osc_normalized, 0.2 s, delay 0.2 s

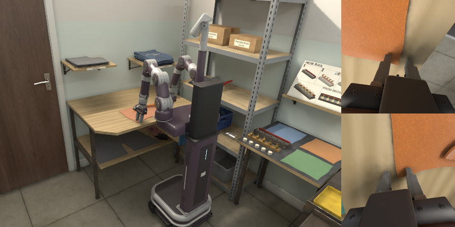R 463 -189 821, 11 4 -99, 94 33 12, 34. L 390 179 820, 10 14 -99, -98 -14 -12, 33. Base. Camera -1127 1117 1744, 69 -58 -43, -62 -78 6

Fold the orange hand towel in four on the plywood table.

[0.010, 0.003, -0.004, 0.001, -0.008, 0.001, 0.45, 0.010, 0.007, 0.003, -0.004, -0.015, 0.000, 0.46, 0.000, 0.000, 0.000]
